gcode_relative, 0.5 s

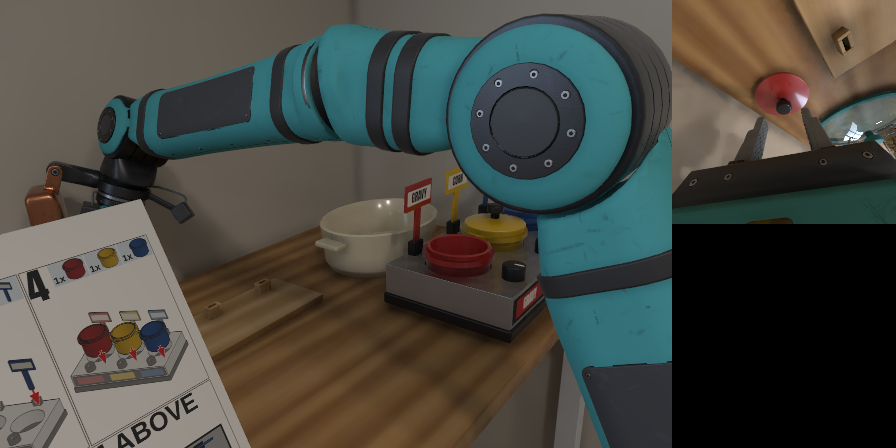R 841 -271 77, 28 24 -93, -64 77 0, 48. Camera 323 288 380, 27 -91 -31, -96 -27 -4

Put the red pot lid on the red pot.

G91 G1 X8.0 Y7.5 Z-31.2 A-0.3 B-0.3 C0.0 S37.7
